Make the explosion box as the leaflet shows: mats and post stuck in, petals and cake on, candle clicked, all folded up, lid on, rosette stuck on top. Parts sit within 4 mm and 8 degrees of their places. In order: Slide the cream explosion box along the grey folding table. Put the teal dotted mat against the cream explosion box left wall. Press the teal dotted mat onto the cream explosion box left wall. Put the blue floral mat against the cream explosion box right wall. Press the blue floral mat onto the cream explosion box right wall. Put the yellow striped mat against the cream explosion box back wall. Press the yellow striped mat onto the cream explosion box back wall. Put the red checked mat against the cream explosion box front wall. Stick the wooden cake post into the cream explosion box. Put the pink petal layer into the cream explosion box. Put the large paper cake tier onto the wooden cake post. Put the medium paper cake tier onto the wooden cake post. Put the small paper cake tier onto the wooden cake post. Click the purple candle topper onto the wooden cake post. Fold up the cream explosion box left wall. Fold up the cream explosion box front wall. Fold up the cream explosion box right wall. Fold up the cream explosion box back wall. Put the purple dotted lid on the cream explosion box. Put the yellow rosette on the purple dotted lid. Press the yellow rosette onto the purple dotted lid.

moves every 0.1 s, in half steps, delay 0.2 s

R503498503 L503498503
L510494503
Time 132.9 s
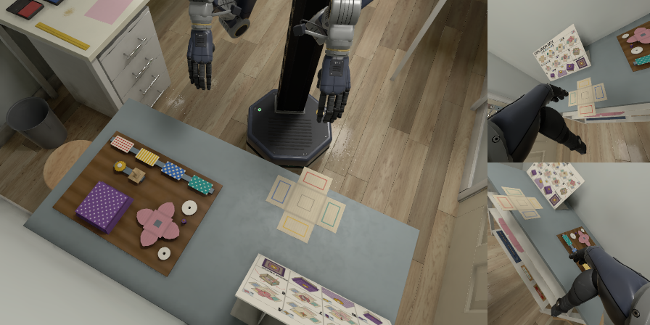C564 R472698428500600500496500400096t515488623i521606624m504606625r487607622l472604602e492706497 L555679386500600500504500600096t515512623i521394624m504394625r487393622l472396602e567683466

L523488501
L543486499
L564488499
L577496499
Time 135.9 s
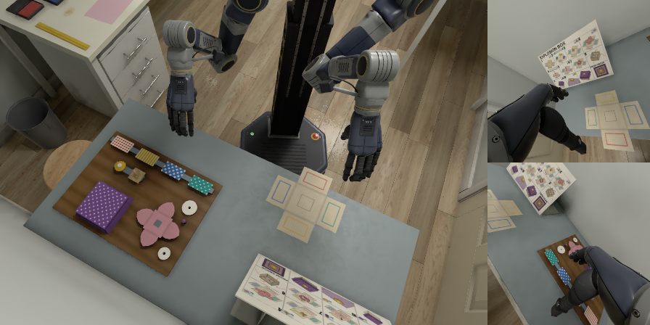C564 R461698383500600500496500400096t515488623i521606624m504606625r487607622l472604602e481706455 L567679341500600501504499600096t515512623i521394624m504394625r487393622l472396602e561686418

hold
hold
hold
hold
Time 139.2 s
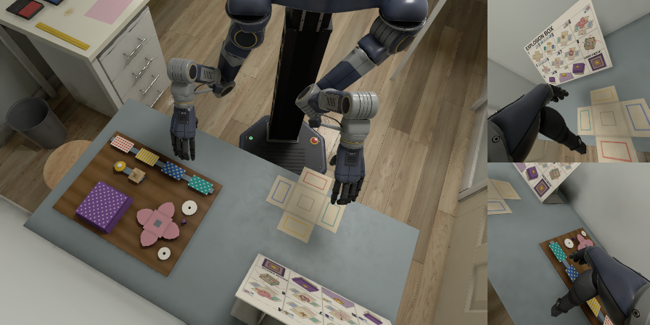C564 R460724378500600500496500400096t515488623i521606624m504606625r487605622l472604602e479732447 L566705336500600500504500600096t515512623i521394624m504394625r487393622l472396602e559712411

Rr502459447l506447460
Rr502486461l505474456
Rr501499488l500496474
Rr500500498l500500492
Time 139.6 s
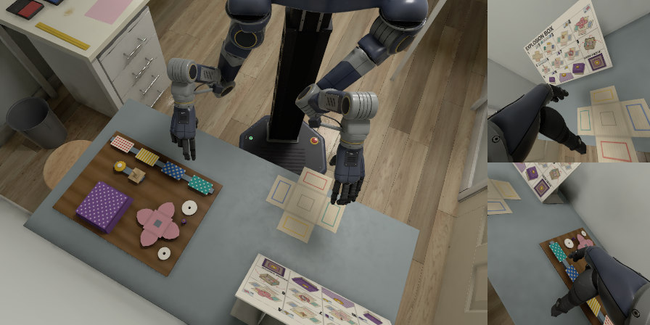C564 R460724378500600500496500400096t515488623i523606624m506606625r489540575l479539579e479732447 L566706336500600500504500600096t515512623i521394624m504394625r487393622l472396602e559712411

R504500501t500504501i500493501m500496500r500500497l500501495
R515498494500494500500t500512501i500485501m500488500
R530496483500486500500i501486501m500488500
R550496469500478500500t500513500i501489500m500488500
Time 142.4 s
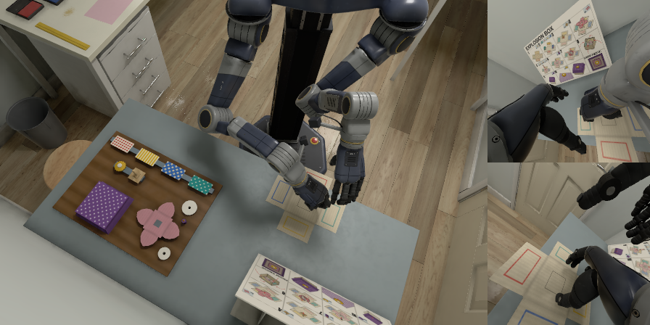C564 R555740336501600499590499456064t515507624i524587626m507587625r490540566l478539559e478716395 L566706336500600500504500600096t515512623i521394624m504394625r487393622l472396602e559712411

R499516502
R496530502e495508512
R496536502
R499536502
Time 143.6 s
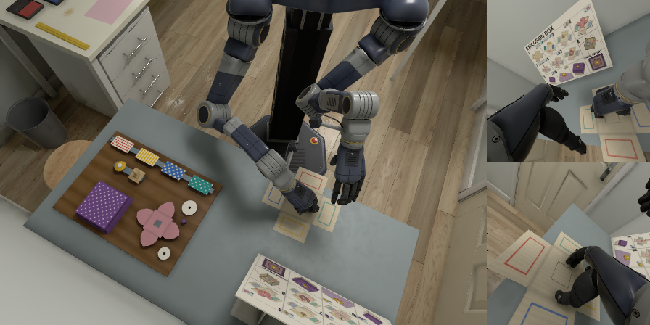C564 R547749335501600499589499455060t518512624i524587626m507587625r490540566l478539559e476720402 L566706336500600500504500600096t515512623i521394624m504394625r487393622l472396602e559712411

R420506495t495492500e471500528
R417508496500502500500t495492500e475500526
R420508495t495492500
R424508497t496492500
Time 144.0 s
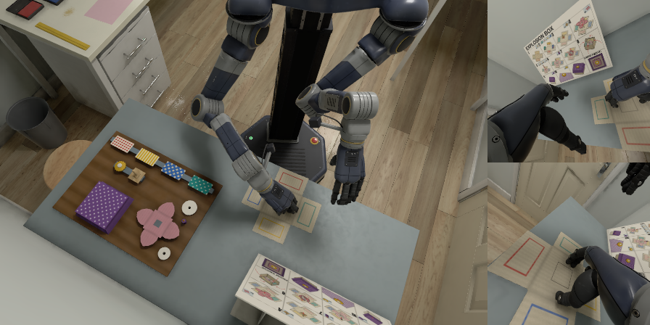C564 R530749335501600499589499454061t516510624i524587626m507587625r490540566l478539559e470721408 L566706336500600500504500600096t515512623i521394624m504394625r487393622l472396602e559712411

R439508498t496492500
R457508498
R477508499
R489506501
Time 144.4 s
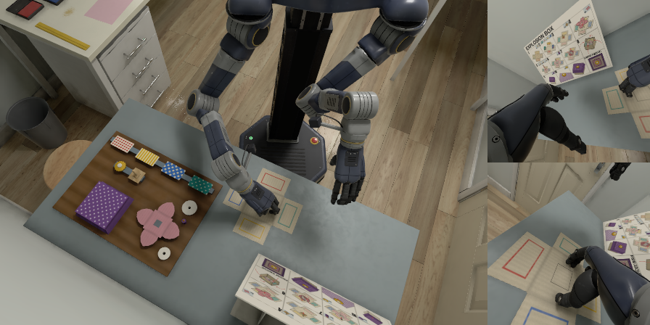C564 R516749334501600500589499454065t515507625i524587626m507587625r490540566l478539559e466720412 L566706336500600500504500600096t515512623i521394624m504394625r487393622l472396602e559712411

R496496502t499502500i500498500m500498500r500500499
R497484503t500511500i500495500m500494500r500500497l501500498
R500468503t502519499i500492500m500491499
R502458501t502516499i500493500m500494499r500500497l501500497
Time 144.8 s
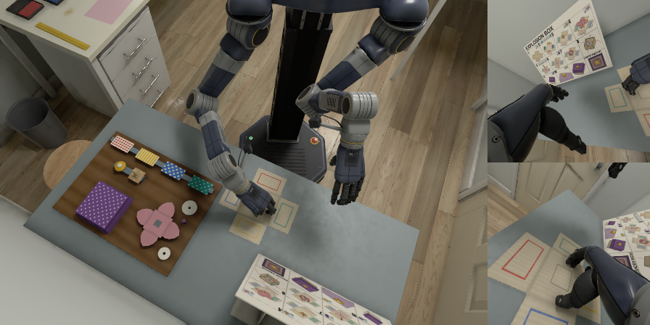C564 R514749334501600500589499454065t513506625i524586626m507585625r490540566l478539559e465720412 L566706336500600500504500600096t515512623i521394624m504394625r487393622l472396602e559712411

R503462503t500492500i500504500m500505500r500500502l500500502
R503472503m500508501r500500502l500500502
R502486501
Rr500500501l500500501
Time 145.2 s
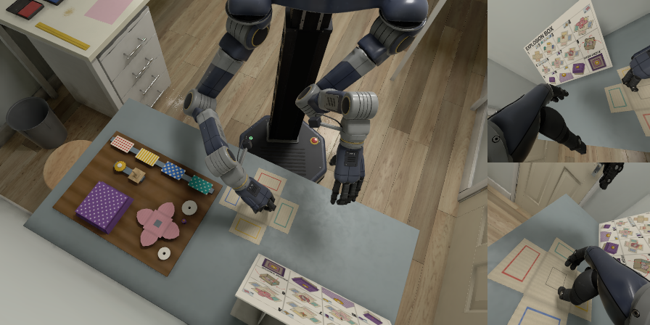C564 R514741334501600499589499454052t515515625i524582626m507582625r490540565l479539558e464718411 L566705336500600500504500600096t515512623i521394624m504394625r487393622l472396602e559712411

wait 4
R503498503
hold
R503498503
hold
hold
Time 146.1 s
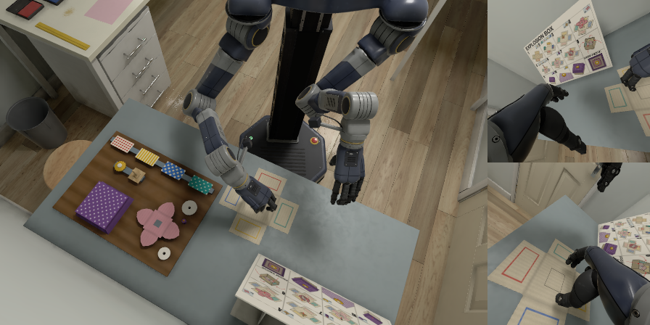C564 R514740334501600499589498454064t514507625i524586626m507586626r490540566l479539559e464717410 L566706336500600500504500600096t515512623i521394624m504394625r487393622l472396602e559712411

L508486499
L518470497
L532450490
L543436484e480440449
L551428480e466416450
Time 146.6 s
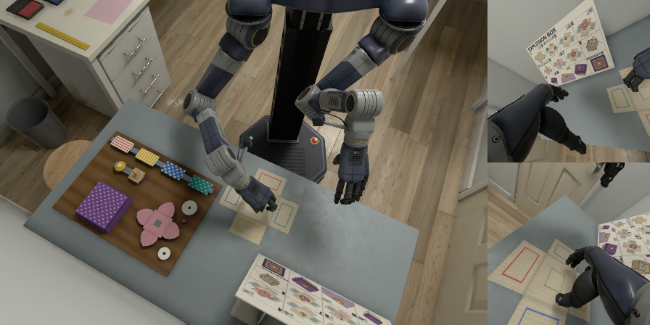C564 R514740334501600499589498454064t514507625i524586626m507586626r490540566l479539559e464717410 L568701336500600500504500600096t515512623i521394624m504394625r487393622l472396602e558710408

L558426478e462398455
L562426476e471390457
L565428476e481384460
L566430477e489382467
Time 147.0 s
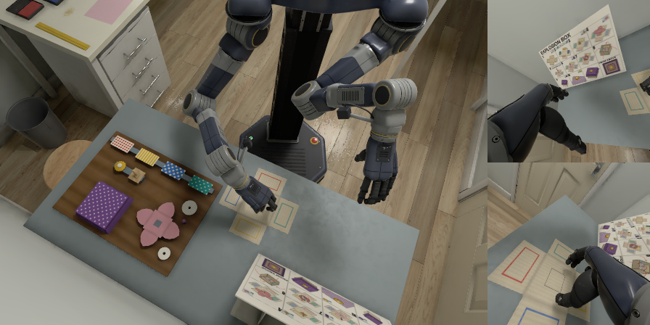C564 R514740334501600499589498454064t514507625i524586626m507586626r490540566l479539559e464718410 L579686330500600500504500600096t515512623i521394624m504394625r487393622l472396602e552693398

L566432477e507396464
L566432474e525408458
L570436473e538412458
L569444474e545430459
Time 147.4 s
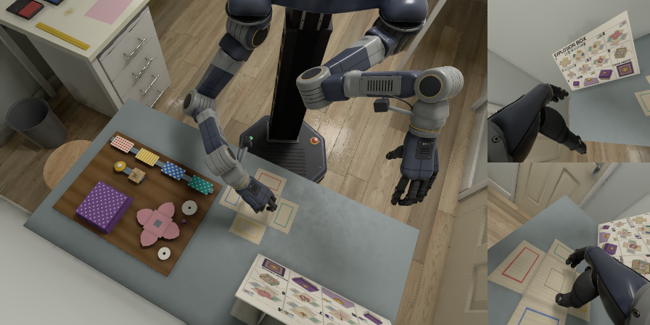C564 R514740334501600499589498454064t514507625i524586626m507586626r490540566l479539559e464718410 L593670325500600501504499600096t515512623i521394624m504394625r487393622l472396602e550667389

L563454478e549452460
L548470483e537472471
L533486489
L517494496
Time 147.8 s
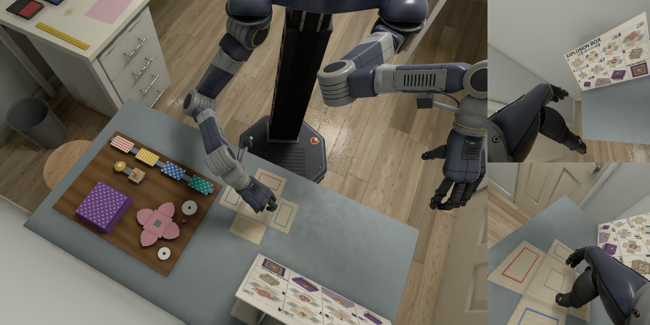C564 R514740334501600499589498454064t514507625i524586626m507586626r490540566l479539559e464718410 L607659319500600501504499600096t515512623i521394624m504394625r487393622l472396602e560652380

hold
hold
hold
hold
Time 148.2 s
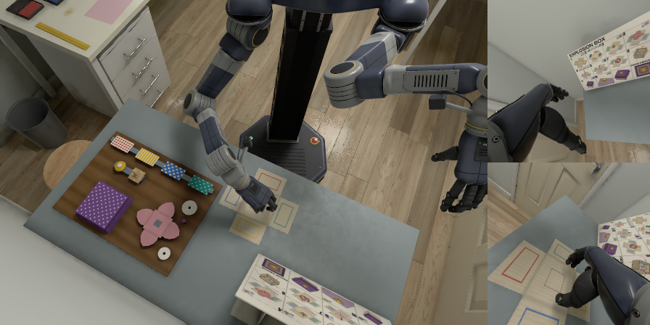C564 R514740334501600499589499454064t514507625i524586626m507586626r490540566l479539559e464717410 L610658317500600500504500600096t515512623i521394624m504394625r487393622l472396602e563650378

B500498495
B500491482
B499485470
B499483467
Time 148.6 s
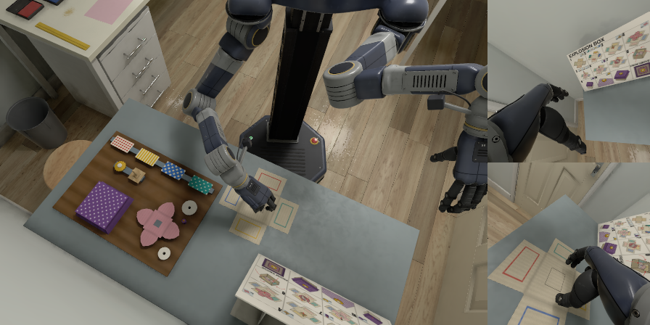C564 R512740334501600499588499453064t514507625i524586626m507586626r490540566l479539559e463717411 L608658317500600500505500600096t515512623i521394624m504394625r487393622l472396602e562650378

B499488476
hold
hold
hold
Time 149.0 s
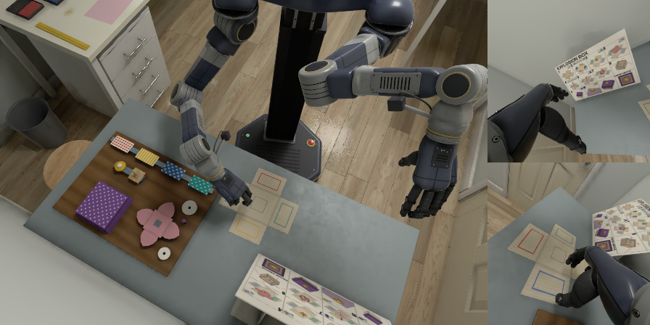C564 R494740339502600499584498446064t514507625i524586626m507586626r490540566l479539559e453717419 L588658314501600500513500599096t515512623i521394624m504394625r487393622l472396602e549650379

hold
hold
hold
hold
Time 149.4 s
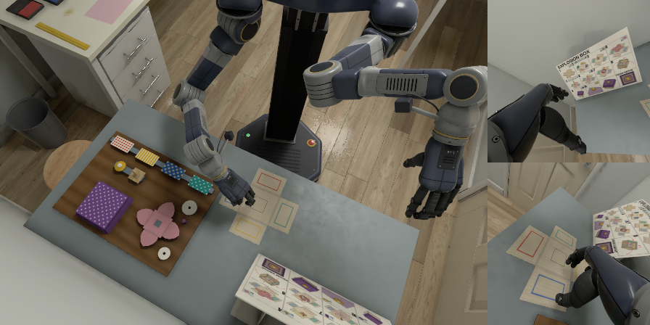C564 R497740339501600499584499446064t514507625i524586626m507586626r490540566l479539559e453717419 L592658314500600500513500599096t515512623i521394624m504394625r487393622l472396602e549650379

hold
hold
R497492503500506500500t501504500i500496500m500495500
R490486505500514500500
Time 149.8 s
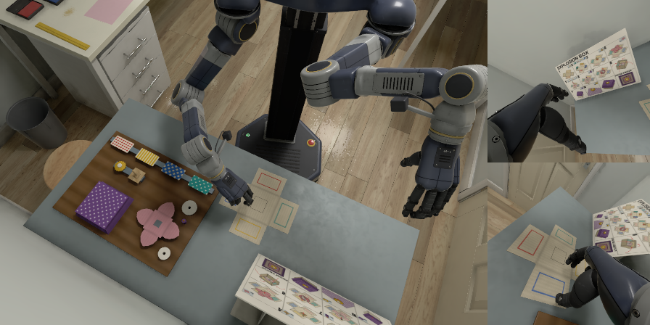C564 R496740339501600499584498446064t514507625i524586626m507586626r490540566l479539559e453717420 L590658314500600500513500599096t515512623i521394624m504394625r487393622l472396602e549650379

R485484508500522500500t500504500i500496500m500495500
R481486510500530500500t500504500i500497500m500497500
R478486510500536500500t500501500i500499500
R475486511500536500500t500507499i500496499m500496499r500500498l500500499
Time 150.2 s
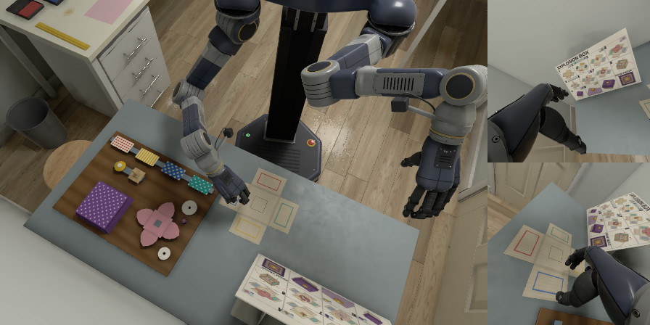C564 R494738340501600499577498436056t515511625i524582626m507581626r490540566l479539559e453718422 L590658314500600500513500599096t515512623i521394624m504394625r487393622l472396602e549650379

R475490511500536500500t500501500i500499500m500498500r499500500l500499500
R475492511500536500500t500508499i500495500m500496499r500500499l500500499
R475492511500536503500t500498500i500501500m500502500r500500501l500500501
R475492511500538503500t500498500
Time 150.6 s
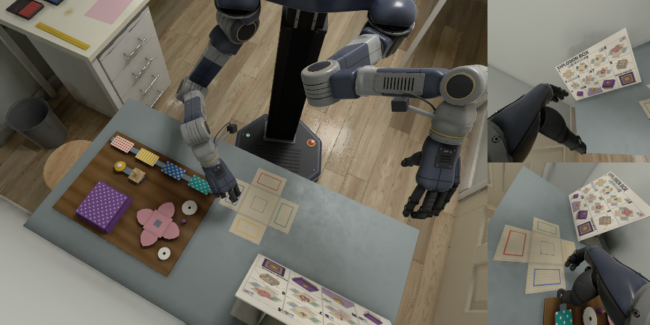C564 R488735342502600499556498417048t515515624i524579625m506578625r490540565l479539559e455722427 L591658314500600500513500599096t515512623i521394624m504394625r487393622l472396602e549650379

R477492509500538500500
R475494511500536500500e507508514
R475494511500536500500e505506512
R475496511500536500500
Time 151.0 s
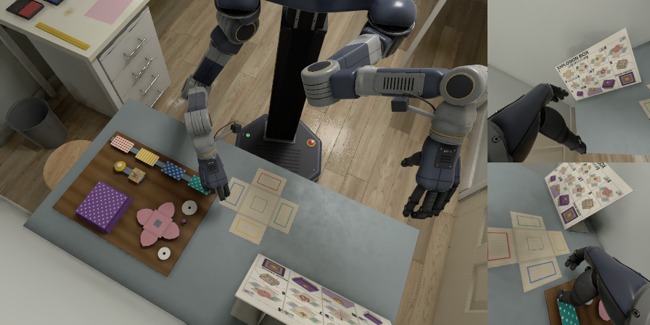C564 R482734344501600498530498405050t515514624i524580625m506580625r490540566l478539560e458725432 L591658314500600500513500599096t515512623i521394624m504394625r487393622l472396602e549650379

R475496511502536501500
R475496511500536503500
R478498510499536502500
R478500510500538500500
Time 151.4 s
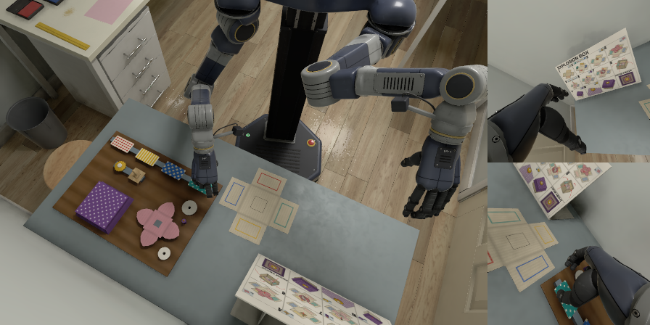C564 R476733346500600499502499400051t515514624i524580625m506580625r490540566l478539560e461727434 L591658314500600500513500599096t515512623i521394624m504394625r487393622l472396602e549650379

R475500511502538501500
R475500511502536501500
R475504511500534500500
R479506509500532500500
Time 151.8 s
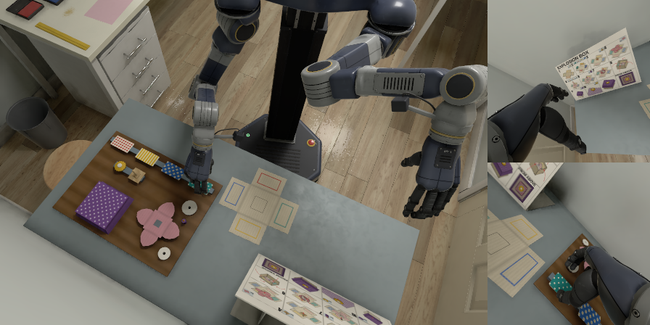C564 R471733348500600499474499403051t515514624i524580625m506580625r490540566l478539560e464729435 L591658314500600500513500599096t515512623i521394624m504394625r487393622l472396602e549650379

R485506508500524500500
R490508505500514503500
R495504503500508503500
R500500503500502500500
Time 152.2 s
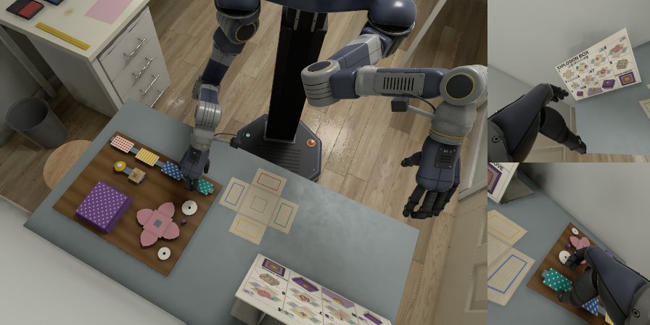C564 R466735349500600499454499411051t515514624i524580625m506580625r490540566l478539560e467730436 L591658314500600500513500599096t515512623i521394624m504394625r487393622l472396602e549650379

Re492496501
hold
hold
R499516502
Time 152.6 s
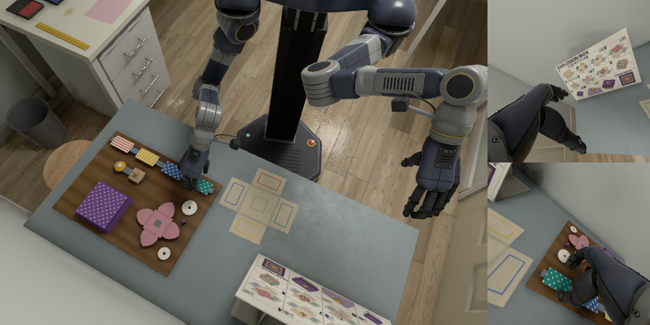C564 R466735350499600499453499412051t515514624i524580625m506580625r490540566l478539560e467730436 L591658314500600500513500599096t515512623i521394624m504394625r487393622l472396602e549650379

R496532502499498502500
R497536503
R499534502500498500500
R500532503
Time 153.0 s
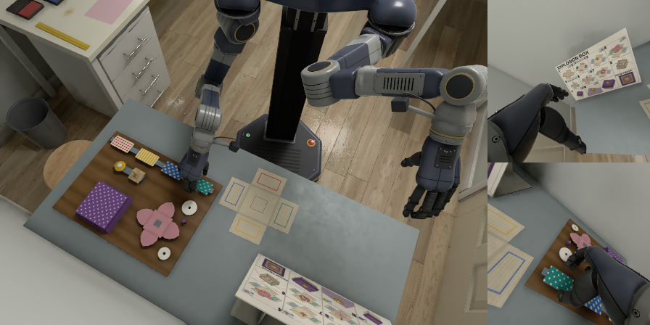C564 R465740350499600499454498411051t515514624i524580625m506580625r490540566l478539560e469731439 L591658314500600500513500599096t515512623i521394624m504394625r487393622l472396602e549650379

R502526501
R502514501
hold
hold
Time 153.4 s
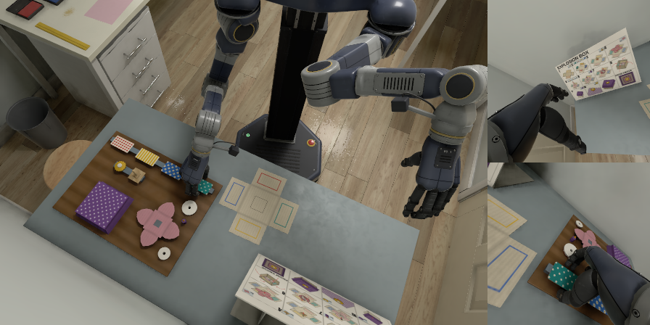C564 R465746350499600499454499411051t515514624i524580625m506580625r490540566l478539560e474733442 L591658314500600500513500599096t515512623i521394624m504394625r487393622l472396602e549650379

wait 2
Rt500505500i500496500m500496500
Ri500495500m500495500
Rt500505500
Rt500504500i500496500m500495500
Ri500499500m500499500r500500499l501500499
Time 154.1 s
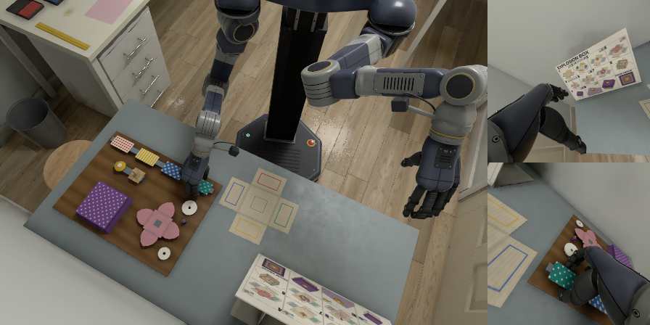C564 R465747350499600499454499411044t515517624i524577625m506577625r490540566l478539560e475734442 L591658314500600500513500599096t515512623i521394624m504394625r487393622l472396602e549650379

Rr500500498l501500498
Rt500504500i500498500m500498500r500500497l501500497
Rr500500497
Rl500501498
Rt500504499i500497500m500497499r500501498
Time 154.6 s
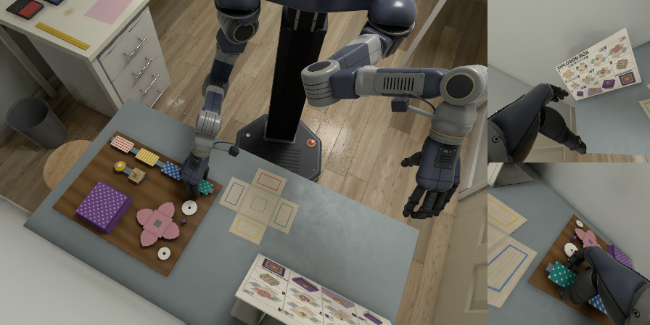C564 R465747350499600499454499411040t515520625i524575625m507575625r490540564l479539558e475734442 L591658314500600500513500599096t515512623i521394624m504394625r487393622l472396602e549650379

R502496501
R502482501l500500499
R504468501499498502500
R517464496499490502500
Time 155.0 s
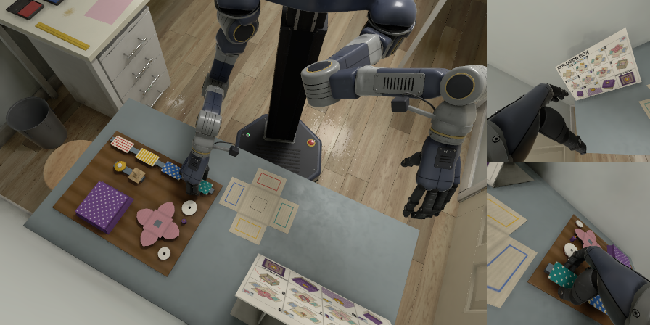C564 R465746350499600499454499411039t515520624i524574626m507574625r490541562l479540556e474733442 L591658314500600500513500599096t515512623i521394624m504394625r487393622l472396602e549650379

R533470491500478500500
R544478488500470500500e470486480
R550484484500466500500
R554488483500464500500
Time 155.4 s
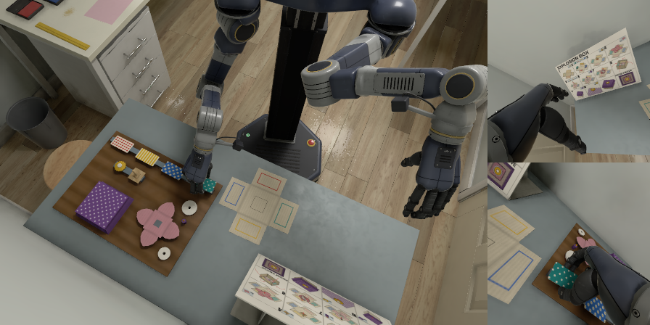C564 R470739348499600498464498407039t515520624i524574626m507574625r490541561l479540555e470732439 L591658314500600500513500599096t515512623i521394624m504394625r487393622l472396602e549650379

R555490484500464500500
R555494484500466500500
R555494484498466499500
R555496484500464497500
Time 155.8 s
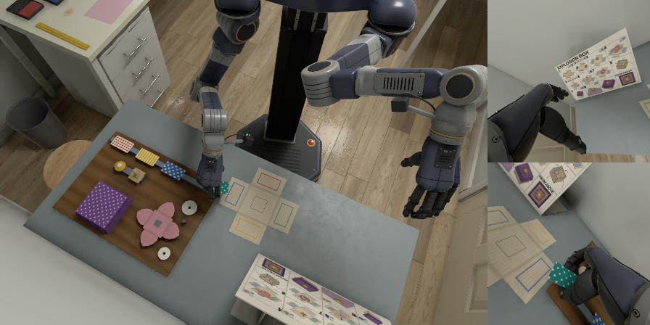C564 R481737344499600499491498400039t515520624i524574626m507574625r490541561l479540555e465729434 L591658314500600500513500599096t515512623i521394624m504394625r487393622l472396602e549650379

R554496483500464500500
R554496483500464500500e482482469
R555498484498464499500e483480467
R555500484498464499500
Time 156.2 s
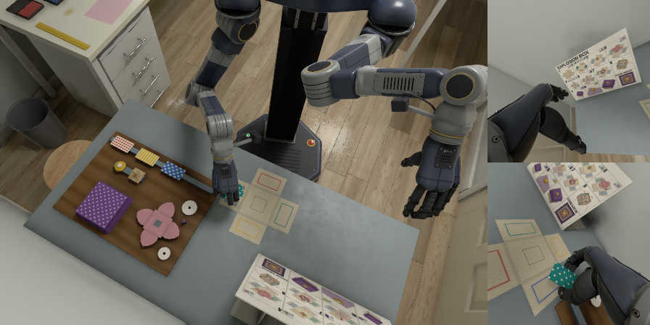C564 R493737340499600498518499402039t515520624i524574626m507574625r490541561l479540555e462726428 L591658314500600500513500599096t515512623i521394624m504394625r487393622l472396602e549650379

R554500485500466500500
R553500484498466499500
R554502483498464499500
R554502483500464500500
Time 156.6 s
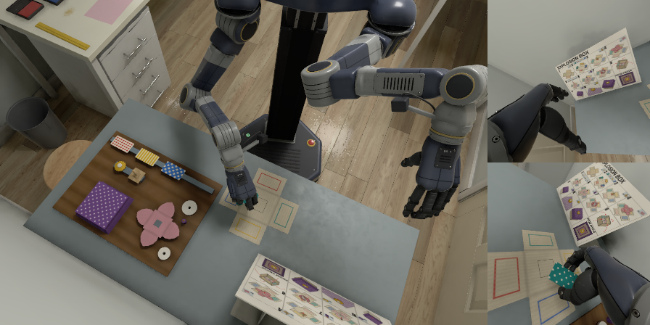C564 R505737336500600499544499410039t515520624i524574626m507574625r490541561l479540555e459722420 L591658314500600500513500599096t515512623i521394624m504394625r487393622l472396602e549650379

R555502484500464500500
R555504484498466499500
R553506484498466499500t501504500m500498500
R553508484498464499500
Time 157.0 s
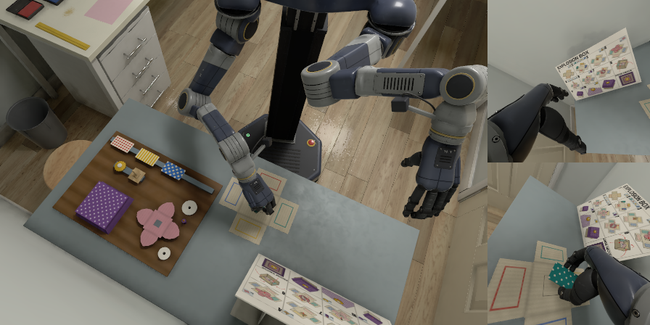C564 R517738331500600499567499425039t515520624i524574626m507574625r490541561l479540555e459717411 L591658314500600500513500599096t515512623i521394624m504394625r487393622l472396602e549650379

R554510483500464500500
R553512484500468500500
R548514486498472499500e521478463
R535516490498478499500
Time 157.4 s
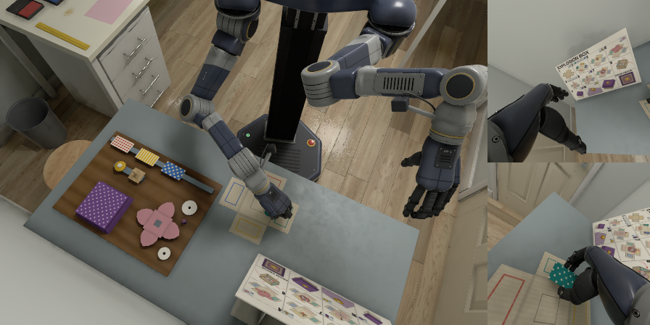C564 R529740327501600499584499446039t516520625i524574626m507574625r490541561l479540555e463713402 L591658314500600500513500599096t515512623i521394624m504394625r487393622l472396602e549650379

R519514495500486500500
R510508501500492500500
R503502503498498499500
hold
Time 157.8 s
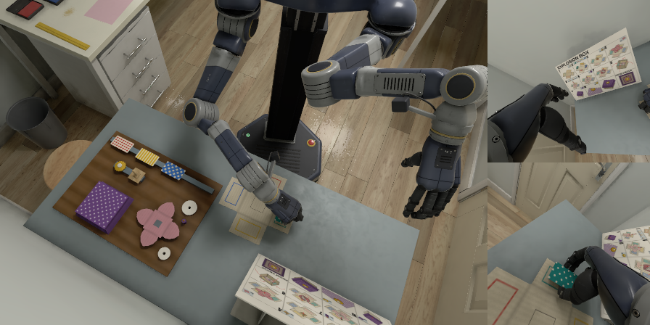C564 R535743325501600499591499459039t516520625i524574626m507574625r490541561l479540555e467709396 L591658314500600500513500599096t515512623i521394624m504394625r487393622l472396602e549650379

hold
hold
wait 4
R499500502504500498500
R500502500510498498500
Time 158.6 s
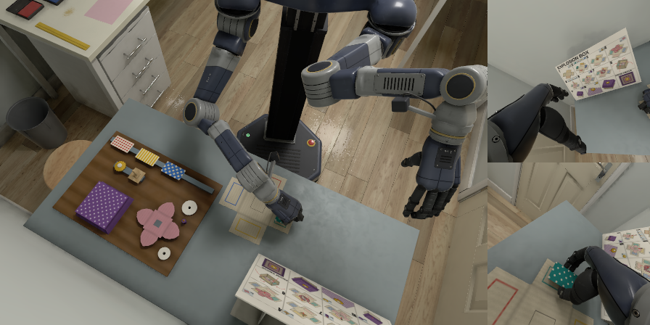C564 R536744325502600499591498459039t516520625i524574626m507574625r490541561l479540555e467710396 L591658314500600500513500599096t515512623i521394624m504394625r487393622l472396602e549650379

R500504500514498496500
R498506499514500493500
R498506499514500493500
R500506500515498494500
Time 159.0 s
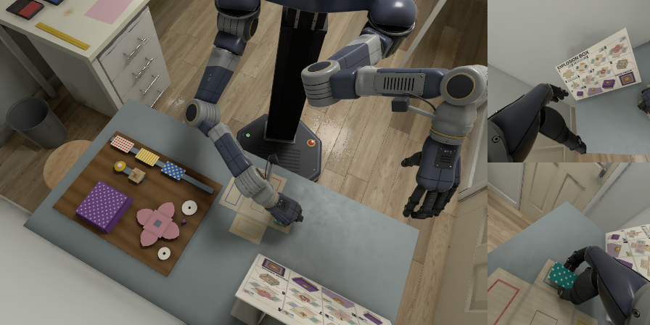C564 R535745325504600507591499459039t516520625i524574626m507574625r490541561l479540555e468708394 L591658314500600500513500599096t515512623i521394624m504394625r487393622l472396602e549650379

R501506498515500494500
R501506498515500494500
R501506498512500495500
R500506500511498496500
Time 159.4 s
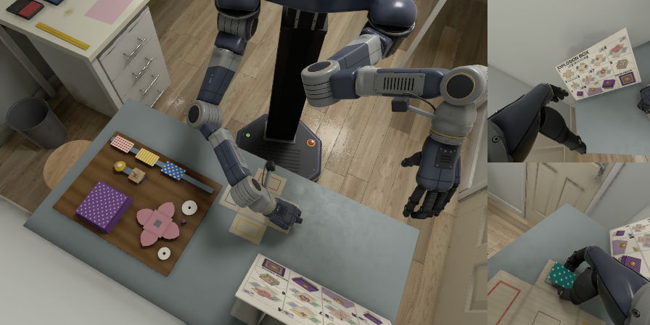C564 R536746325509598518592499460039t516520625i524574626m507574625r490541561l479540555e471707392 L591658314500600500513500599096t515512623i521394624m504394625r487393622l472396602e549650379

R499510502508498496500
R499510502
R500506503
hold
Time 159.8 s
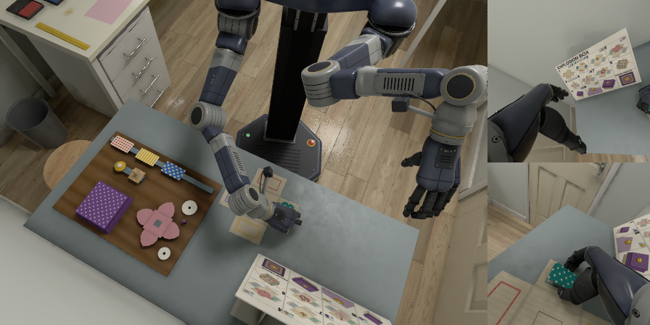C564 R535748325512596525592499461039t516520625i524574626m507574625r490541561l479540555e473705390 L591658314500600500513500599096t515512623i521394624m504394625r487393622l472396602e549650379

hold
Rt500502500i500499500m500499500
Rt499500500i500499500m500499500
Rt500499500i500502500m500502500
Rt500497500i500503500m500503500
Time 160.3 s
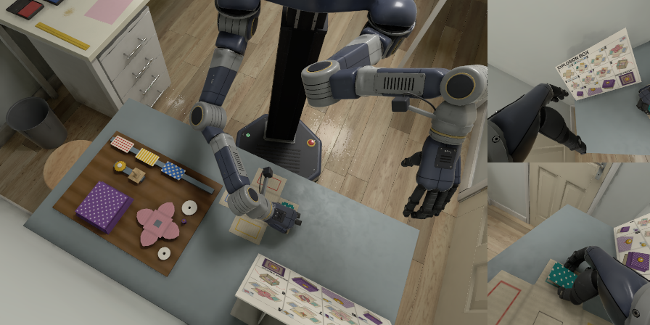C564 R535749325512596525592499461039t516519625i524574626m507574625r490541561l479540555e473706390 L591658314500600500513500599096t515512623i521394624m504394625r487393622l472396602e549650379

Rt500496500i500505500m500505500
Ri500503500
hold
Rm500503501
